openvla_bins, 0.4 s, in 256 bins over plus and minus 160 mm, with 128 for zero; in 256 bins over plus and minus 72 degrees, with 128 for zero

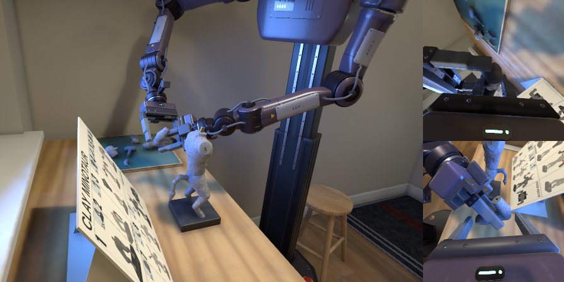R -148 -9 885, 25 90 -36, -79 -3 -61, 96. L -153 7 877, -93 31 22, 21 91 -37, 32. Base. Camera 474, 8 -93 -36

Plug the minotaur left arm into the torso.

122 102 139 128 128 128 223 128 128 128 128 128 128 0 128 128 128
